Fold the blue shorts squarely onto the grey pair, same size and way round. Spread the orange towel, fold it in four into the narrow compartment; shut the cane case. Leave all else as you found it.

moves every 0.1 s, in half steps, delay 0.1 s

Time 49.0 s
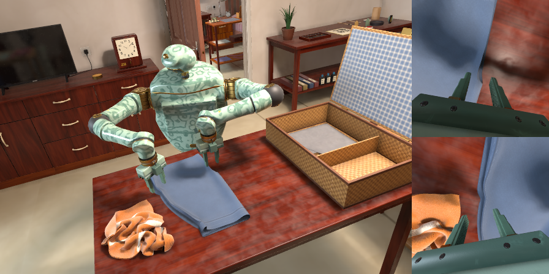C530 R432689478506600503566494575053e372632523 L486690513500600501592500538040e556620528

R507504505504528498500 L518496469
R507506505502526499500 L518498469500502500500
R507512505501522497500 L514508478499500503500
R504518505501518497500 L509520487497500504500
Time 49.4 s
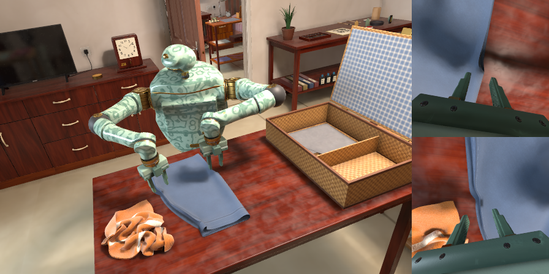C530 R434690479507600503580492559050e372631523 L490689506500600500593500536040e559621529

R504524503502516499500 L506524490498500505500
R504522505502514499496 L505524493498500505500
R506522504502514499500 L507526492496500506500
R504522503502514499500 L505524493496500506500
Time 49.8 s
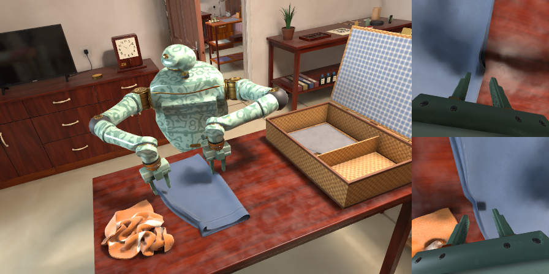C530 R435695480509600503587490548046e372633523 L492694503496600499593504536040e561626529

L503512496
R501502502 L500502500
hold
hold
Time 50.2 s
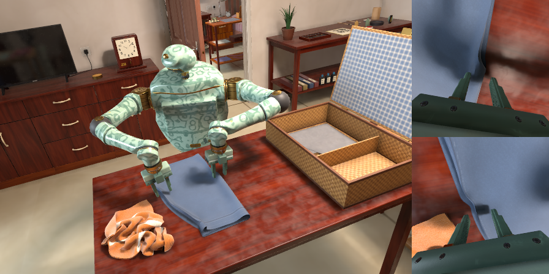C530 R435698480510599504590490542046e373635522 L493697502493600497593507536040e563629530

hold
hold
R501502502500500500503 L500504500
R501506502500500500504 L499508498
R503510501 L496510497
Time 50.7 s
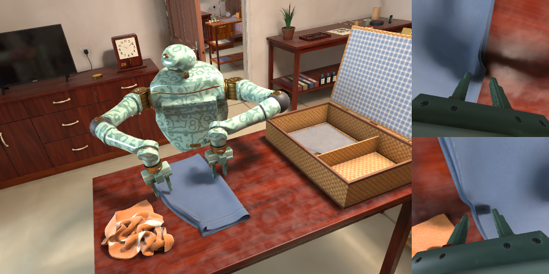C530 R435699480510599504590490543050e373635522 L493698502493600497593507536040e563629530

R503510501 L497510499
R503508501 L500510500
R501508502 L500508500
R500508500 L500508500
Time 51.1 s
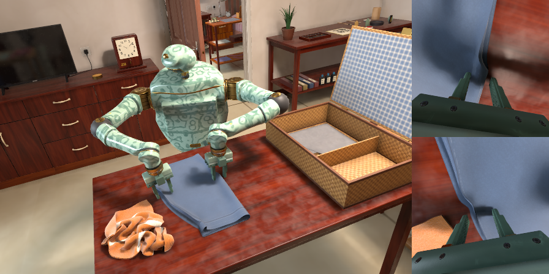C530 R436701480510599504590490543050e373637522 L492701501493600497593507536040e562631529

R500506500 L500506500
L501504502
hold
R498500501
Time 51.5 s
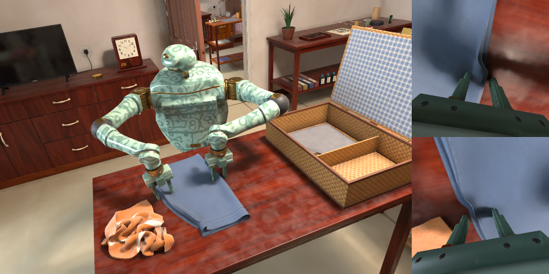C530 R436702480510599504590490543050e373637522 L492702501493600497593507536040e562632529

hold
hold
hold
R501500502499500503500
R501502502
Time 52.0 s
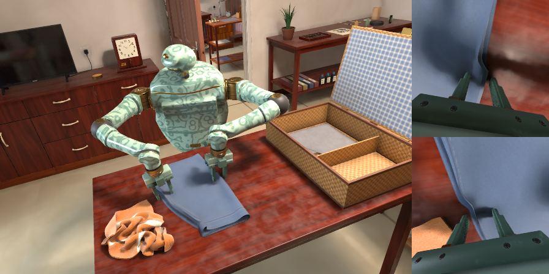C530 R436702480509599504590490542050e373638522 L492702501493600497593507536040e562632529

R500502500497500504500 L501502502
R500502500 L500504500
R500500500499500503500
hold
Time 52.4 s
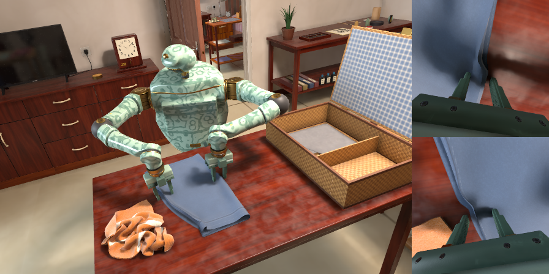C530 R436703480507600502590492543050e374637522 L492702501493600497593508536040e562632529

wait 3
R500502500
hold
hold
R500500500500502500494 L498502501500500500496
R503500501501502497488 L496502500500500500491
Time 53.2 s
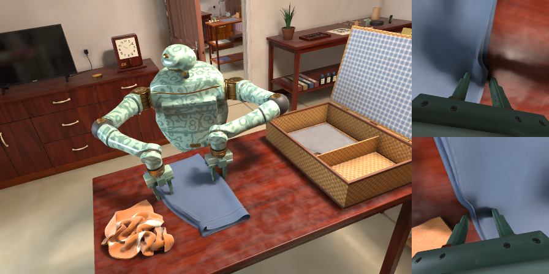C530 R436703480507600502590493543046e374637522 L492702501493600497593508536040e562632529

R505500502501500497500 L496502500
R506500504501500497493 L496502500501500497495
R506500504 L496502500
R504500505501500497494 L496502500500500500495
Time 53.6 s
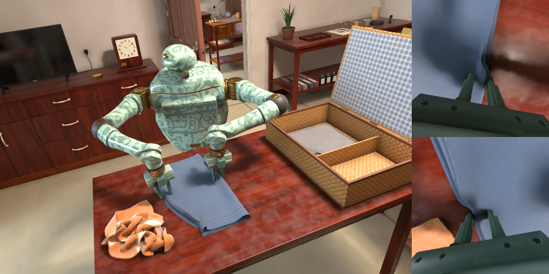C530 R437703480509600503590491542031e374638522 L491702501493600497593507536026e561632529

R506500504 L495502498500500500500
R506500504501500497493 L496502500502500499494
R506500504 L496502500
R505500502501500497493 L496504500500500500494
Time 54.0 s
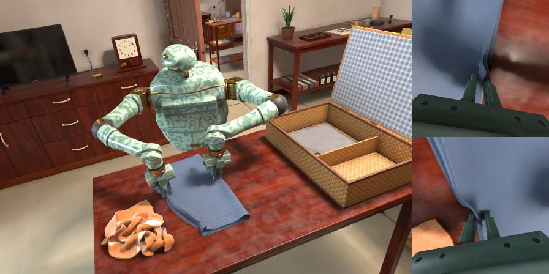C530 R438703481511599504590489542019e374638522 L490702500493600498593507536016e560632528

R506500504 L495502498
R505502502501500497496 L496502497499500498497
R505500502 L495504498
R504502503501500497495 L496504500
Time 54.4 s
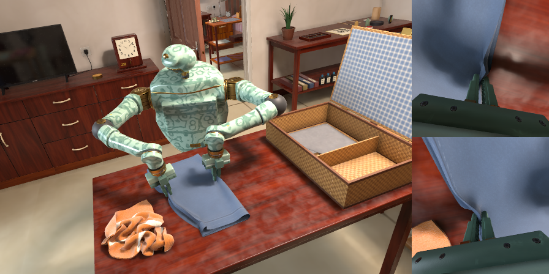C530 R439703481513599505590487542007e374638522 L489701500493600497593507536008e559631528

R506502504 L496502500
R505500502501498497500 L496502500
L496502500
R501502502
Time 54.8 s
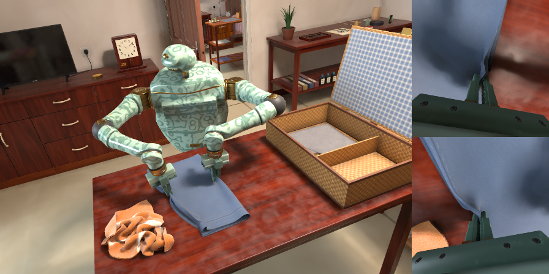C530 R440702482514599505589485542004e374639522 L488701500494600497593507536007e558631527

hold
hold
R501494502 L498496501
R500486500 L500488500
R498480501 L501482502501500502495
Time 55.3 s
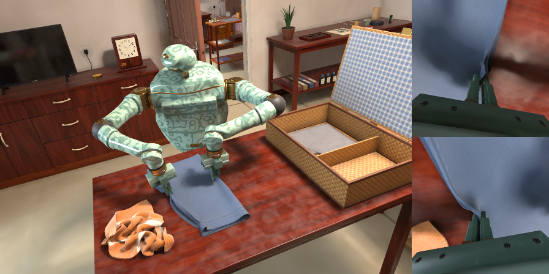C530 R440702482514599505589485542004e374638522 L488701500494600497593507536007e558631527

R498480501 L501480502
R500480500 L501480502
R500480500 L499482503
R499480503 L499482503
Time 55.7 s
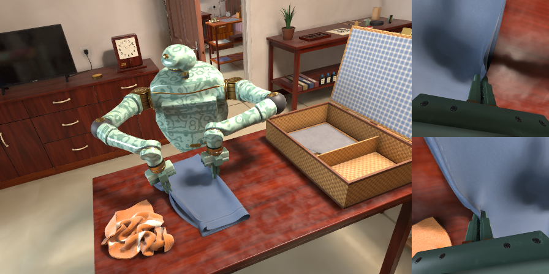C530 R440698482514599505589485542004e374636522 L488697500493600497593508536003e559629528

R499480503 L501480502
R500480500 L501480502
R500482500 L501482502
R500488500
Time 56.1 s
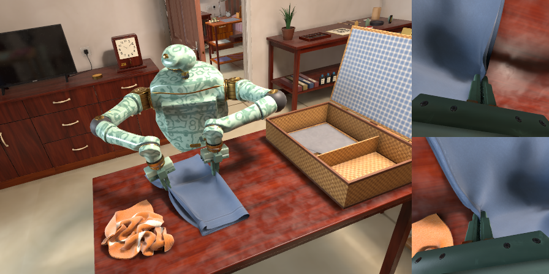C530 R440694482515599505589485542004e373634522 L488693500493600497593507536003e559626528

hold
hold
hold
hold
R499478503498502496500 L501476502498500496500
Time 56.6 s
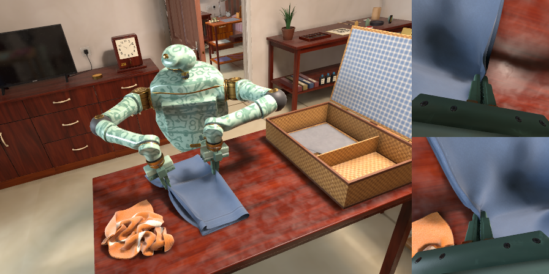C530 R440693481514599506589485542004e374633522 L488692500493600497593507536003e559626528

R499456503496504495500 L500456500495500494500
R497448504494504496500 L498448501495500494500
R499450503496502495500 L499450503495500494500
R500450500495502494500 L501450502495500494500
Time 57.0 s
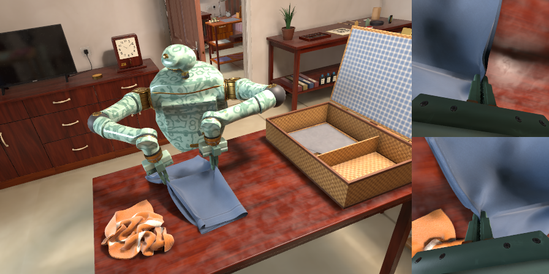C530 R440685482517599502590484541004e371629523 L488685500496600495593505536003e558620529

R498448501495504494500 L501450502495500494500
R498448501496504495500 L499450503495500494500
R498450501496502495500 L498450501495500494500
R499450503496502495500 L500450500495500494500
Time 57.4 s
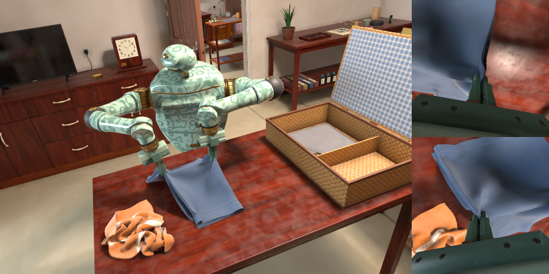C530 R440674481521598498590481539004e369624525 L488674500501600490593503536003e556611530

R499452503494504496500 L501454502495498494500
R501470502496502497500 L501472502
L501490502
hold
